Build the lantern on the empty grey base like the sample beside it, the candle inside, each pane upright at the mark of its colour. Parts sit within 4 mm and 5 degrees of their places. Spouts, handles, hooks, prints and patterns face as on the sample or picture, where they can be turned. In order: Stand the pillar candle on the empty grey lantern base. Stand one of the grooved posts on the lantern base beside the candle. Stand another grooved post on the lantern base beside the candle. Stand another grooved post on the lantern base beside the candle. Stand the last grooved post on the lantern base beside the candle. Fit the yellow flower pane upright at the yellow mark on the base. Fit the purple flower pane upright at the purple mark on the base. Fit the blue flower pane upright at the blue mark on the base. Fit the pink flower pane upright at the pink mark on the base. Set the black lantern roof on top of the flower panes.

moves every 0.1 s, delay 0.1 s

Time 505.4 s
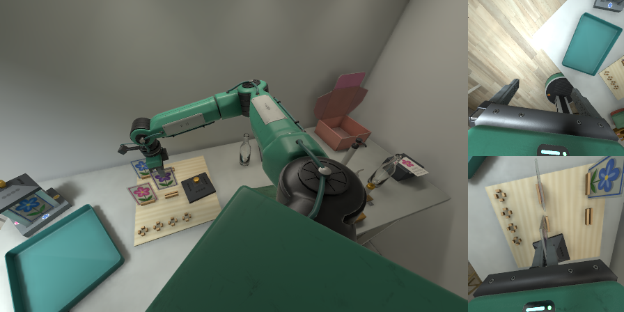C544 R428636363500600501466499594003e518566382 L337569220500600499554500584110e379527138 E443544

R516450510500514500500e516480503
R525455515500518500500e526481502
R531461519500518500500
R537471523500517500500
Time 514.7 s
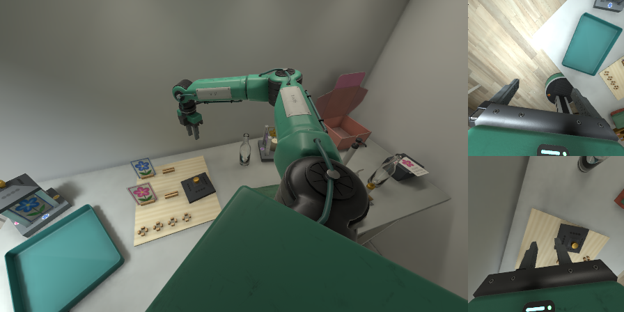C545 R451628410501600500576499435036e541558383 L337569220500600499554501584110e378527138 E443544

R450506483500510500500
R451506483500510501500
R451505484500510501500
R451505484500510500500e447501491
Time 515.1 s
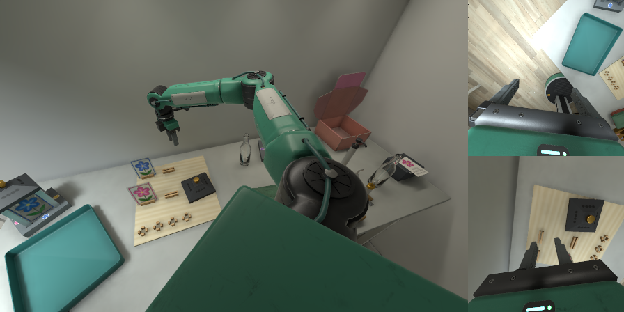C544 R429631403500600499565499424036e521560383 L337569220500600499554501584110e379527138 E443544

R450505483500510500500e446503487 Le498502503
R451506484501510501500
R453508484501510501500
R458510486501510500500
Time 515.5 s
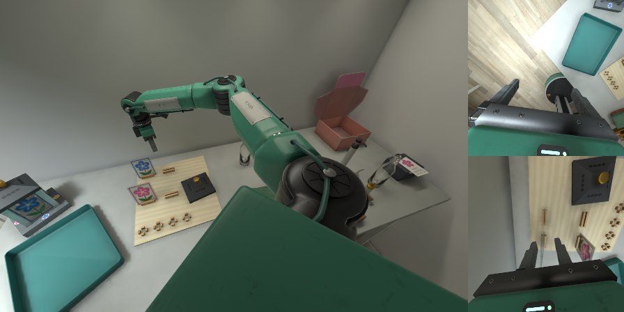C544 R407634396500600499553499415036e499561378 L337569220500600499554500584110e379527138 E443544

R464511488500511500500
R473512491500511501500
R480513493500509501500
R489512496500506500500
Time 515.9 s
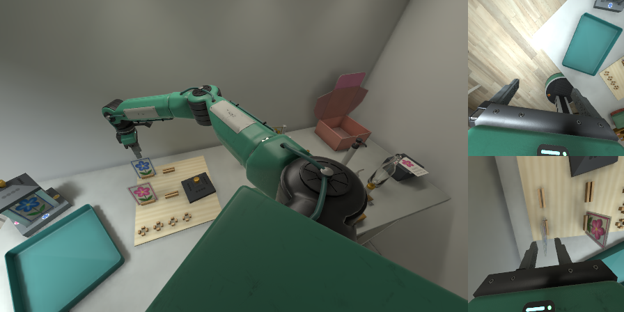C544 R392640392500600499538499408036e482566369 L337569220500600499554500584110e379527138 E443544

R496510498
R500505500501501501500
hold
hold
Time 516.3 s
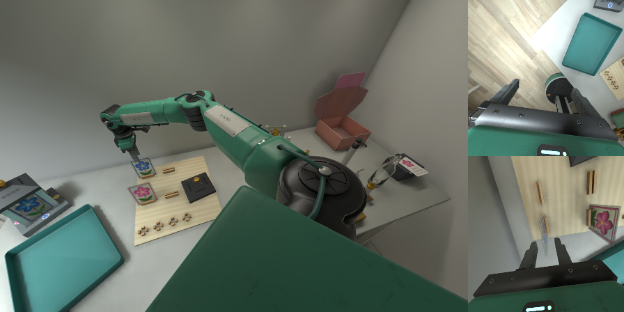C544 R389643391500600500534500406036e478569366 L337569220500600499554500584110e379527138 E443544

hold
R501499499
hold
R502500500
hold
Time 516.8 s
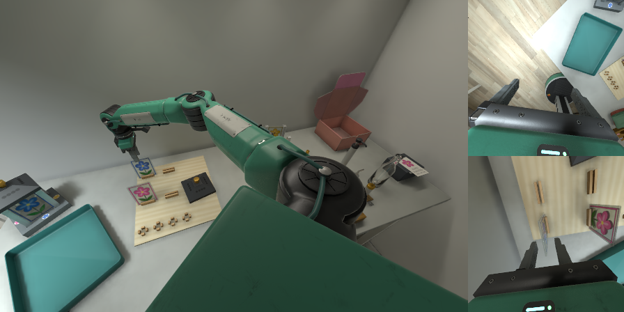C544 R389643391500600500534500406036e478569366 L337569220500600499554500584110e379527138 E443544

hold
hold
R502506500500499500500
R503513501
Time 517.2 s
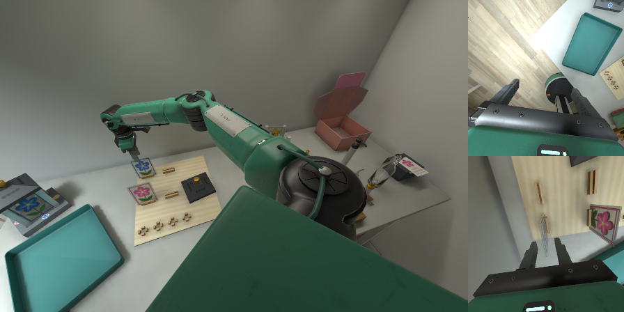C544 R389644391500600500534500406036e478569367 L337569220500600499554500584110e379527138 E443544

R503521501
R502525500
R501520499
R501509499
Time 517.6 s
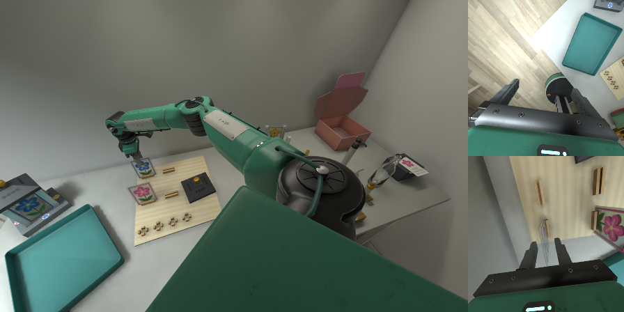C544 R390653392500600500535500406036e477573365 L337569220500600499554500584110e379527138 E443544

hold
R502500500
hold
R501499499500500500464
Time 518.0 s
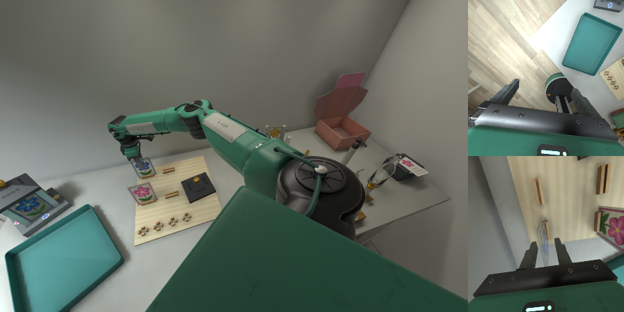C544 R390655392500600500535500406036e476575364 L337569220500600499554500584110e379527138 E443544

R501499499
hold
hold
hold
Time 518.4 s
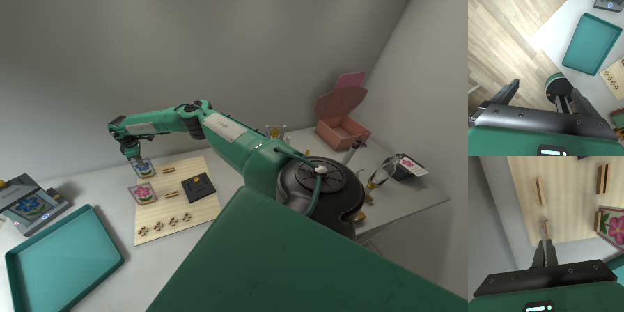C544 R390655391500600500535500406003e476575364 L337569220500600499554500584110e379527138 E443544

hold
hold
R502499500
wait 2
R502491500
R502480500
R502468500
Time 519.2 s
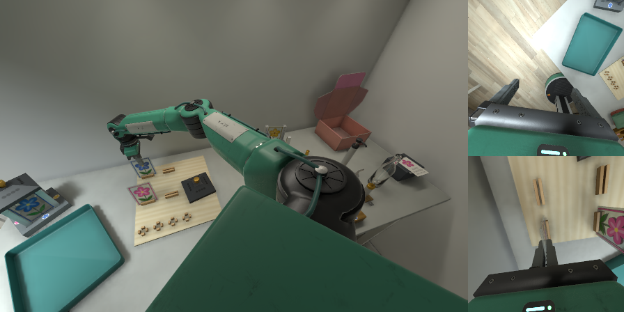C544 R390653392500600500535500406003e476574365 L337569220500600499554500584110e379527138 E443544

R502458500
R503450500500499500500
R506445501500498500500
R514446503500495500500
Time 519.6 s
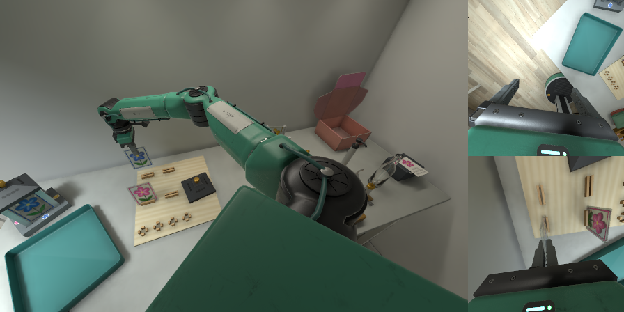C544 R390634392500600500536500407003e480566368 L337569220500600499554500584110e379527138 E443544

R523449505499492500500
R533457508499491500500
R542465511500490500500
R549474513500490500500e544486516
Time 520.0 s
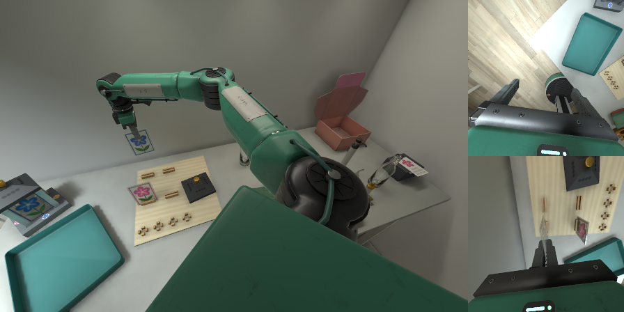C544 R401614395500600500547500412003e491555374 L337569220500600499554500584110e379527138 E443544

R552483513499491500500e545490514
R554490514500491499500
R555493515500490499500
R554493514500490500500
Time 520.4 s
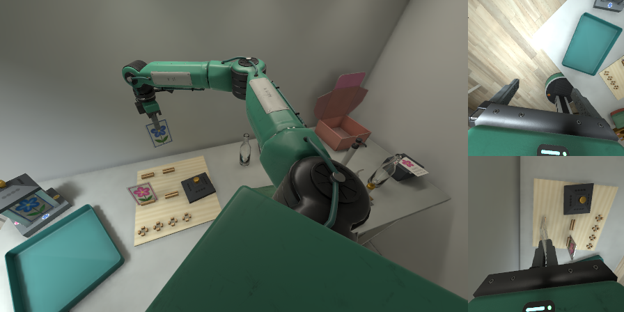C544 R424608401500600500559500419003e513550381 L337569220500600499554500584110e379527138 E443544

R555492514500491500500
R555493513500491500500
R554493513499491500500
R554492514500491499500
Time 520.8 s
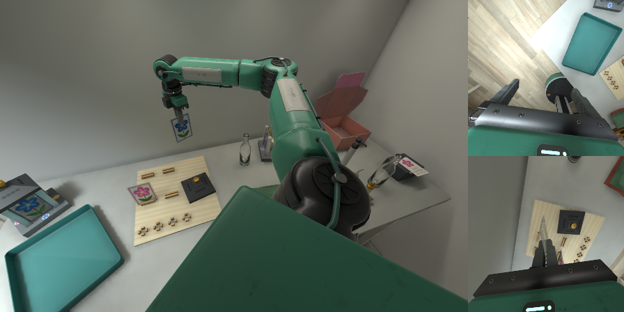C545 R447605407500600500570500429003e535551383 L337569220500600499554500584110e378527138 E443544

R553492514500490499500
R553493513500490500500
R553493513500491500500
R553492513500491500500
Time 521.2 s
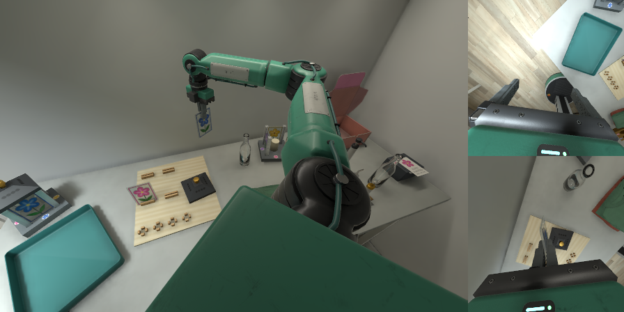C545 R471603414500600500580500440003e555553380 L337569220500600499554501584110e378527138 E443544

R554492513500491500500
R554492513500491500500
R553493514500491499500
R554493514500490499500
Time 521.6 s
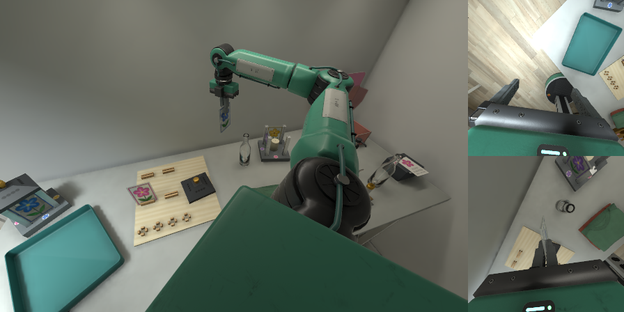C544 R494600420500600500587500451003e572556375 L337569220500600499554501584110e378527138 E443544

R553492513500490500500
R554492513501491500500
R553492513501491500500
R554492513500491500500
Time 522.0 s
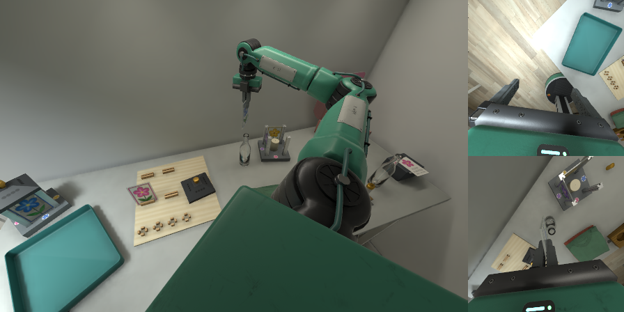C545 R517597427500600500594500465003e586559368 L336569221500600499554501584110e378527138 E443544

R553492513500491499500e516509488 Le499500502
R553493513500491499500
R552493513501490500500
R553495513501490500500
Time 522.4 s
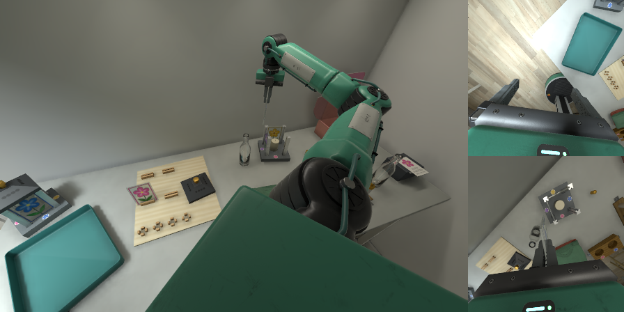C545 R541595433500600499598500478003e594563361 L336569221500600499554501584110e378527138 E443544

R553498513500491500500
R551508512500491499500
R546518511501491499500e508506492
R535527508501491500500e507507493
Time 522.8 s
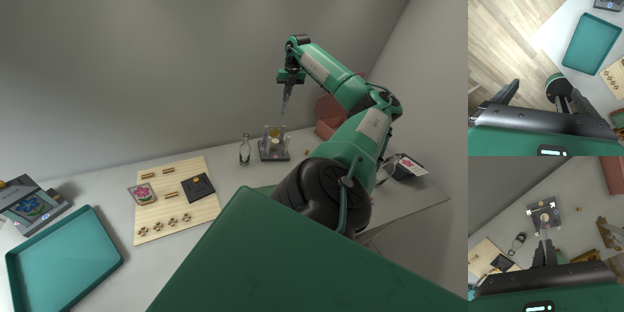C544 R564597439500600499600499493003e599564357 L336569221500600499554501584110e378527138 E443544

R522533505500491500500e505505494
R512532502
R505527499501498500500
R501519498
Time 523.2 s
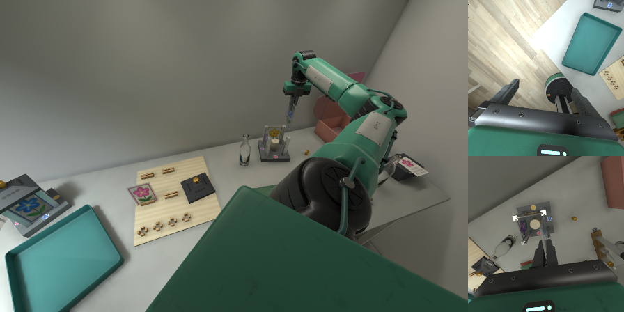C545 R572611442501600499600499502003e601567354 L336569221500600499554501584110e377527138 E443544

R500512498500500500500
R500505498
hold
hold
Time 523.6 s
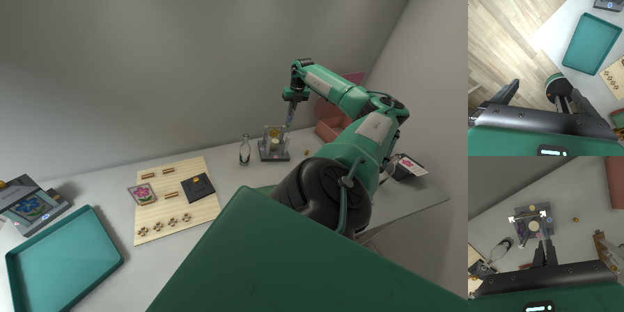C545 R572617441501600500600499503003e602567353 L336569221500600499554501584110e378527138 E443544

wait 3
R499498498
hold
R499497498
hold
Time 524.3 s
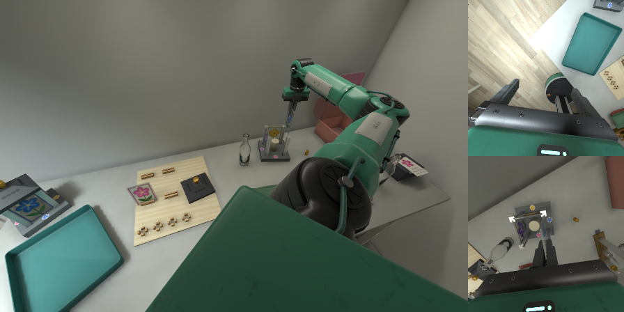C545 R572617441501600500600499503003e602567353 L336569221500600499554501584110e378527138 E443544

hold
R501502498
R502505497
R502505497
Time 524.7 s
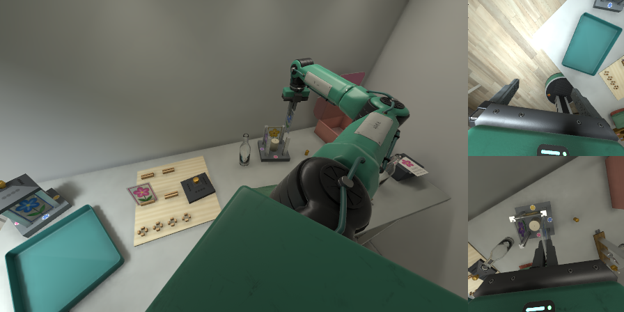C544 R572617441501600500600499503003e603567353 L336569221500600499554501584110e378527138 E443544

R501504497
R500505498
R500505499
R500502499
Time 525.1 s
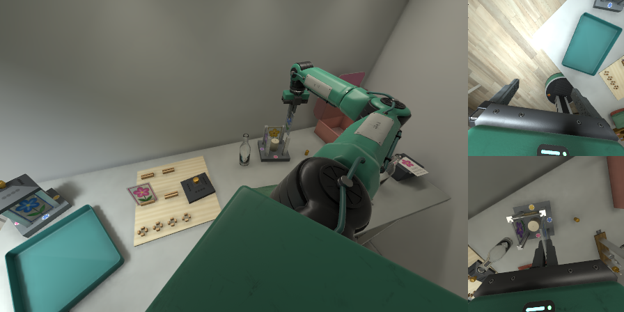C544 R572620441501600500600499503003e603567353 L336569221500600499554501584110e377527138 E443544

hold
hold
R500506498
R500516498
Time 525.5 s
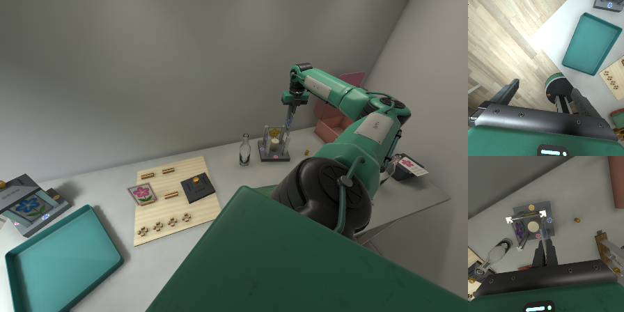C545 R572621441501600500600499503003e603567353 L336569221500600499554501584110e378527138 E443544

R500526499e498504501
R500533499
R500538498
R500539498
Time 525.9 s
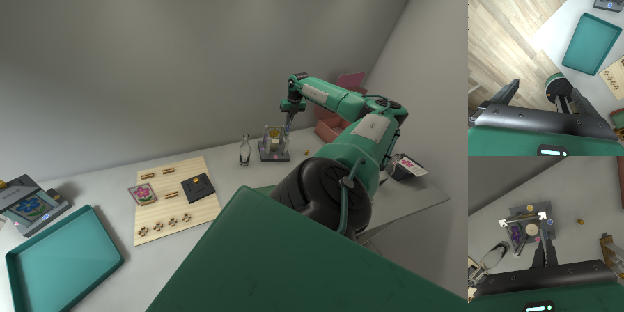C544 R572633441501600500600499503003e602568353 L336569221500600499554501584110e377527138 E443544

R500533498
R500525498e495502504
R500517499
R500510499
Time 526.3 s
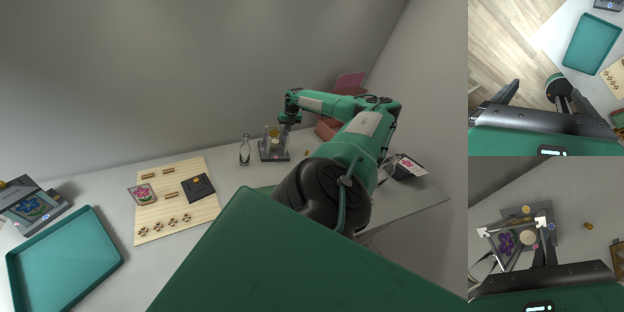C545 R572648441501600500600499503003e600568355 L336569221500600499554501584110e378527138 E443544

R500504498
R500501498500500500517
R500501498
hold
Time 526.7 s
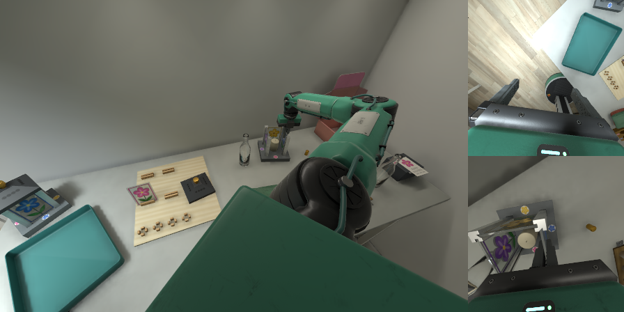C544 R572651441501600500600499503005e599568357 L336569221500600499554501584110e378527139 E443544

hold
hold
hold
hold
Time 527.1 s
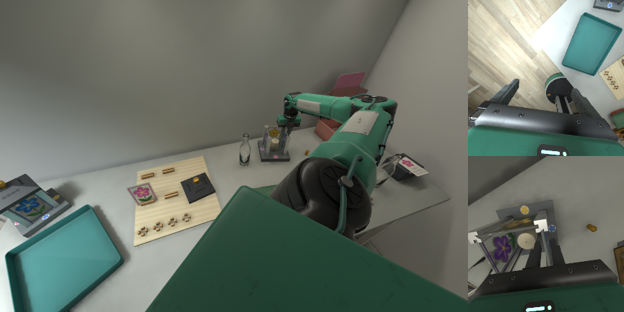C545 R572652441501600500600499503020e599568356 L336569221500600499554501584110e378527138 E443544

R500490499
R500480499
R500470498
R499462497500499500500
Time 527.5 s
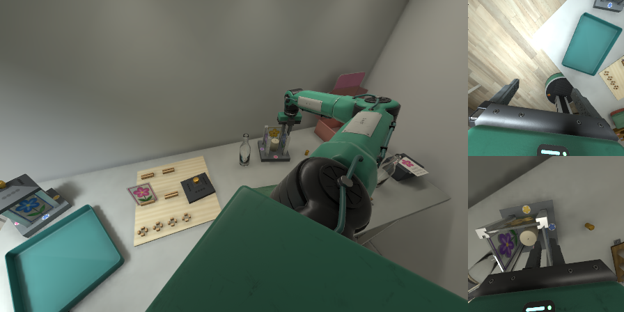C545 R572646441501600500600499503020e600567356 L336569221500600499554501584110e378527138 E443544

R489457493500494500500e506503493
R479457488500490500500
R467465483500487500500
R459476478500486500516
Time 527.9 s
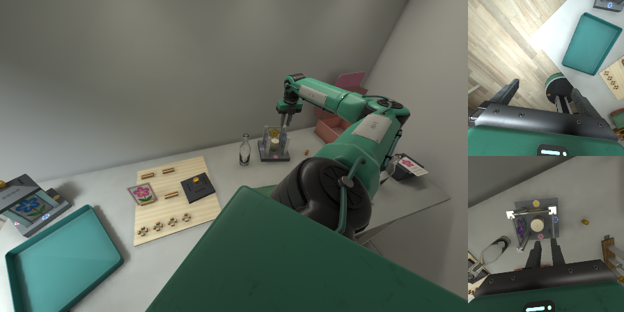C544 R565629437500600500599500513020e603568353 L336569221500600499554501584110e377527138 E443544

R454486475500486500500e498500502
R453494474500486500500e495500505
R452497474499486501500e492499508
R452499474499486501500
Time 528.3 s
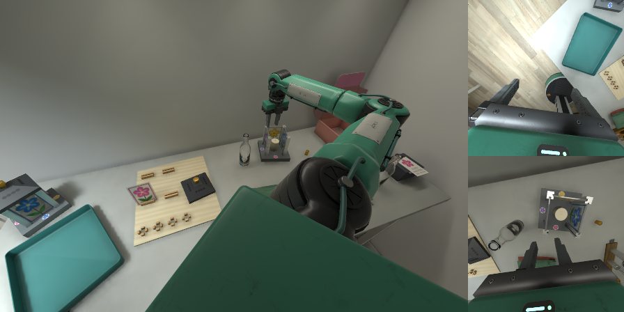C544 R545624427501600501594499534036e603568353 L336569221500600499554501584110e378527139 E443544

R452499474500486500500
R452500473500485500500
R452499474500485501500
R453499474499486501500
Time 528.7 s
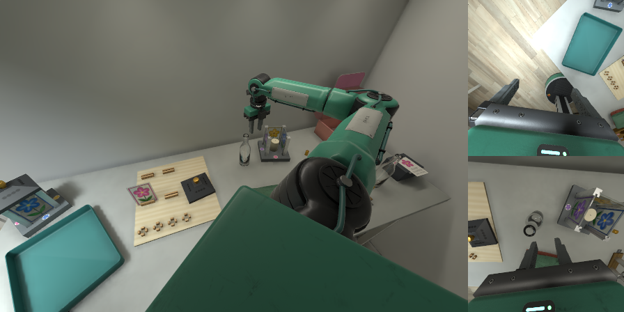C544 R524624416501600501584499554036e598565358 L336569221500600499554501584110e378527138 E443544

R452499474499486500500
R452500474500486500500
R452499474500486501500
R454499474500486501500
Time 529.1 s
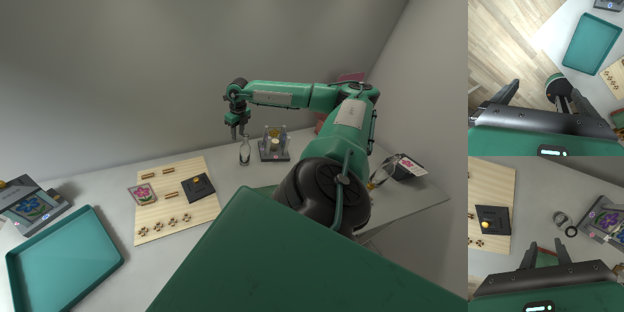C544 R503624405501600500570499571036e589562366 L336569221500600499554501584110e378527138 E443544

R453499475500486500500
R453499475500486500500
R453499474500486501500e460490518 Le499500503
R453499474500486501500
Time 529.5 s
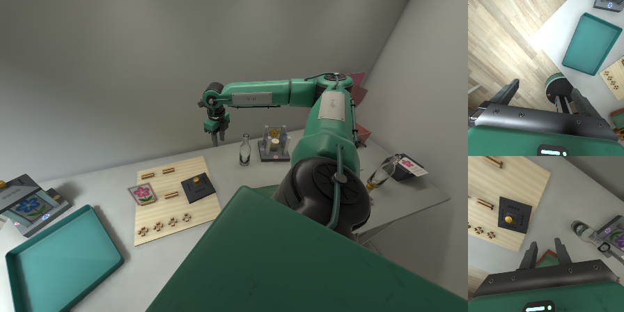C544 R482624395501600501554499584036e574558374 L336569221500600499554501584110e378527138 E443544

R453498475500486500500
R453500475499486500500
R453500475499486501500
R453499475500486501500e450491508
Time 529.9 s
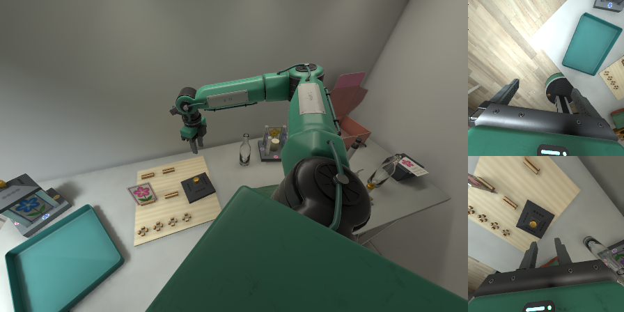C544 R461624384501600500534500594036e555554381 L337569221500600499554501584110e378527138 E443544

R453499474500486500500e448492506
R453499474500486500500e448494503
R454500475500486501500e449497500
R453499476500486501500e448498497
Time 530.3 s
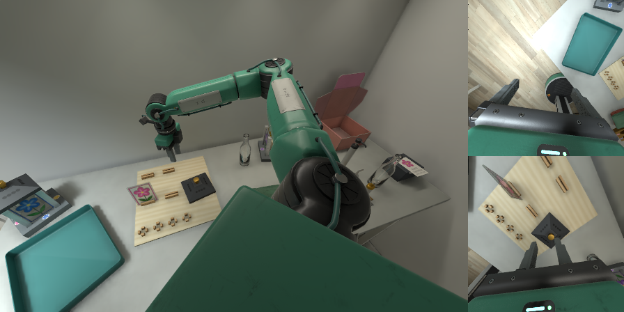C544 R440624373501600500513500599036e533551383 L337569220500600499554501584110e378527138 E443544

R453500475500486501500e447498494
R454502475500486501500
R455508476500486500500
R458514478500486500500
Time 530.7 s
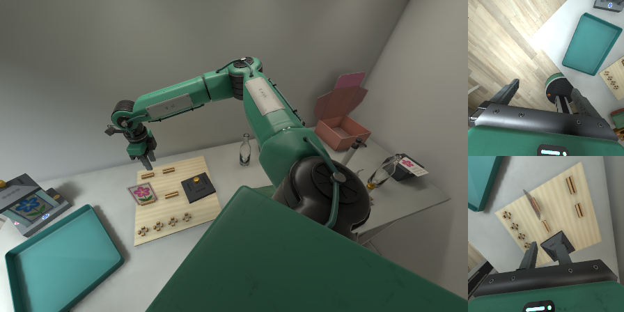C544 R419625362500600500491500600036e511550381 L337569220500600499554501584110e379527138 E443544

R465521481500486501500
R475526486500486501500
R485527492500489501500
R493524496500492501500
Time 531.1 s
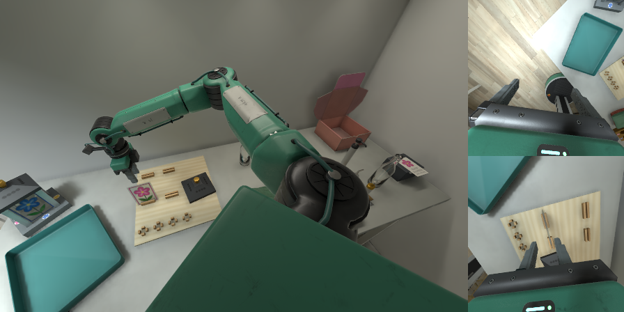C544 R405635355501600500471500596036e494555375 L337569220500600499554500584110e379527138 E443544

R498519498
R500512499
R501505500
hold
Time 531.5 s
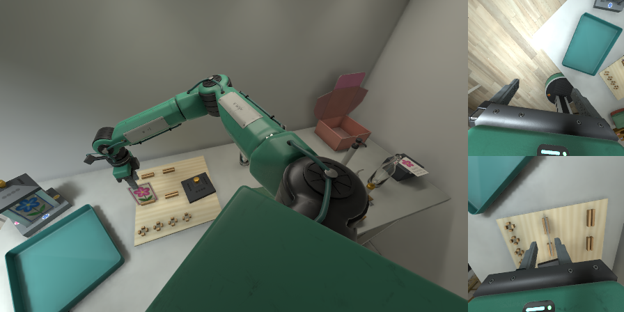C544 R403643354500600500466500594036e490560374 L337569220500600499554500584110e379527138 E443544

hold
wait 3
R502500501
hold
hold
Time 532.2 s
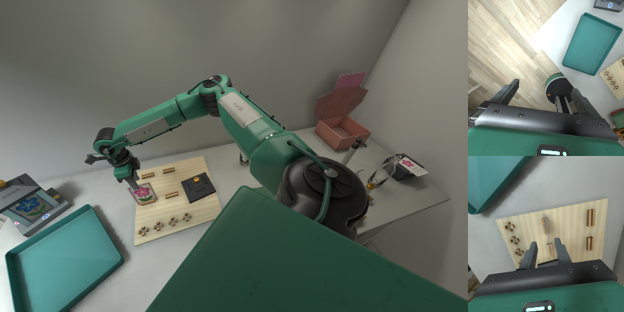C544 R403643354500600500466500594036e490560374 L337569220500600499554500584110e379527138 E443544

hold
R502506499e495500498
R502515499e494505497
R501522499
R501526499
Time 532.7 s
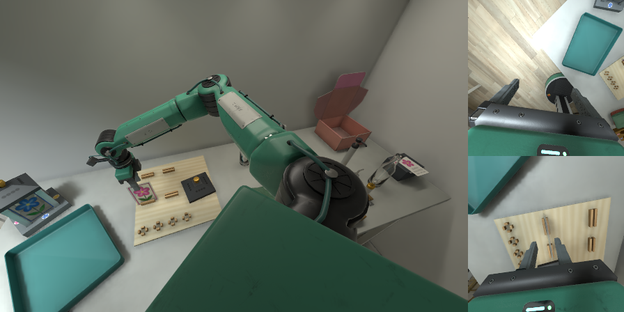C544 R403646354500600500466500594036e490561374 L337569220500600499554500584110e379527138 E443544

R502520500
R501510500
R501503500
hold
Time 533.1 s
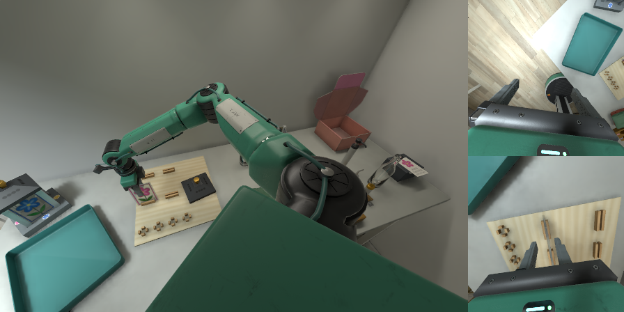C544 R403656354500600500466500594036e488566373 L337569220500600499554500584110e379527138 E443544

hold
R502500500500500500464
hold
hold
